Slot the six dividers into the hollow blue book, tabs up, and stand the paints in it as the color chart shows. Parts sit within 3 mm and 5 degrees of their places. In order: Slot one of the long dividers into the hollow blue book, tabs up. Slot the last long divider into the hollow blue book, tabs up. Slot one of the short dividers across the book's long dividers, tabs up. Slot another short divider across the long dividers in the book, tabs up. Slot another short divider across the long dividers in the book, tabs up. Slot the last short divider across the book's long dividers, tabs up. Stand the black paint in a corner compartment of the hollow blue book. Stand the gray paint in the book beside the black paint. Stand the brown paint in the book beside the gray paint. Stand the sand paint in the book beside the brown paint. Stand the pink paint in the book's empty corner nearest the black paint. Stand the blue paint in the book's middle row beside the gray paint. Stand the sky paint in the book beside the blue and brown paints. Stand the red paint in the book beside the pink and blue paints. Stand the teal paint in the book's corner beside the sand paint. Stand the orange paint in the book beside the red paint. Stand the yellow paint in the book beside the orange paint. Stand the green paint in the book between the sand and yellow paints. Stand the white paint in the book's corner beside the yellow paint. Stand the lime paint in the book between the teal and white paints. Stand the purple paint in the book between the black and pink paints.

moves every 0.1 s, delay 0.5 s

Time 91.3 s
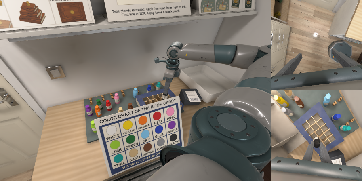C542 R549631392499600499542501591023e618553346 L334593200500600500571500571128e374521125 E455542

hold
hold
hold
hold
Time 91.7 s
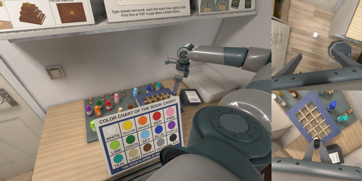C542 R562635395500600500542501591023e623552339 L334594200500600500571500571128e374521125 E455542

hold
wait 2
R499504499
R499510499
R499519499
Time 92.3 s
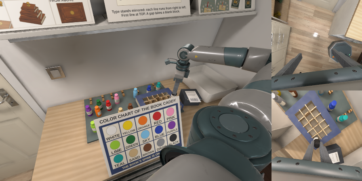C542 R562635395500600500542500591023e624552338 L334594200500600500571500571128e374521125 E455542

R500525499
R501527499
R501525499
R501519499501500500500
R500513499501500500517
hold
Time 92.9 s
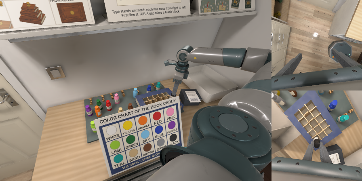C542 R562638395500600500542500591023e623552339 L334594200500600500571500571128e374521125 E455542

hold
hold
R501498499
R501490499
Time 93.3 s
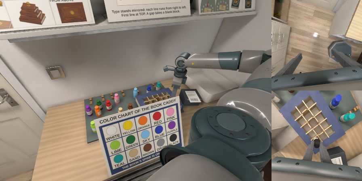C542 R562647395500600500542500591023e622553341 L334594200500600500571500571128e374521125 E455542

R500480499
R492467495
R483459490e501503500
R468465482
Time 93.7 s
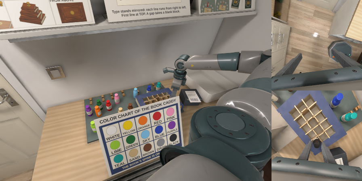C542 R562649395500600500542500591040e621553341 L334594200500600500571500571128e374521125 E455542

R456476476
R447492471
R444501470
R443506469
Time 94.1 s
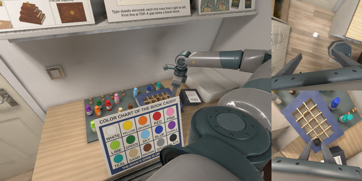C542 R560641394500600501542500591040e622552340 L334594200500600500571500571128e374521125 E455542

R444508469
R444508469
R444508469
R444508469
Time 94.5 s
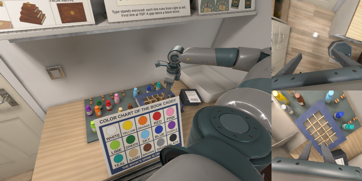C542 R545634387500600501542499591040e619553344 L334594200500600500571500571128e374521125 E455542

R444508469
R445507470e446509533
R448508471
R459510477
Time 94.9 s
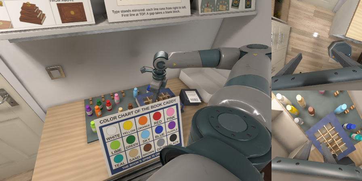C542 R526637377500600501542499591040e609556355 L334594200500600500571500571128e374521125 E455542

R472512484
R486510492
R495505496
hold
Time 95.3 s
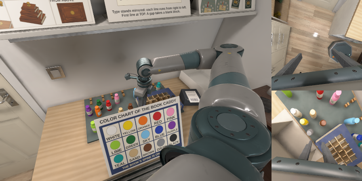C542 R507640366501600501542499591040e593560366 L335594200500600500571500571128e374521125 E455542

hold
hold
hold
hold
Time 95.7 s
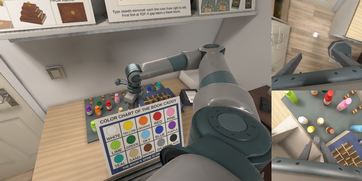C542 R497644361500600500542499591040e581562373 L335594200500600500571500571128e375521125 E455542

hold
R501499501
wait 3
R502507499
R502514499
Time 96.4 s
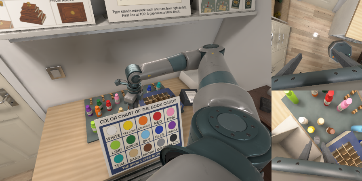C542 R497644361500600500542500591040e580563373 L335594200500600500571500571128e375521125 E455542

R502522499
R502524500
R502522500
R501516500
R501508499
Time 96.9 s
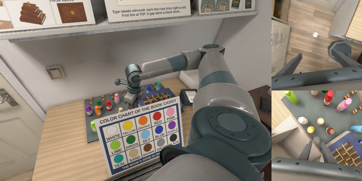C542 R497644361500600500542500591040e580563373 L335594200500600500571500571128e375521125 E455542

hold
R501500499
R501500500500500500460
hold
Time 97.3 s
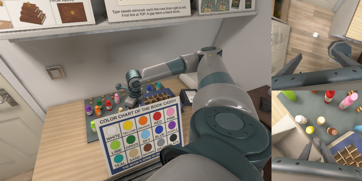C542 R497652361500600500542500591040e579566373 L335594200500600500571500571128e375521125 E455542

hold
hold
R501498500
R502490500
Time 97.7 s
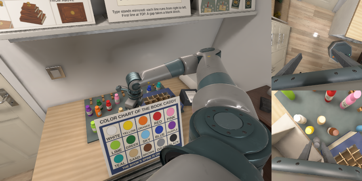C542 R497654361500600500542500591040e579567373 L335594200500600500571500571128e375521125 E455542

R503479501
R510465504
R519455509
R532455516
R543461522
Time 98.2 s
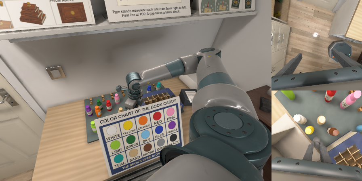C542 R497654362500600500542500591022e579567373 L335594200500600500571500571128e374521125 E455542

R551473527
R555482529
R558490530
R558494531
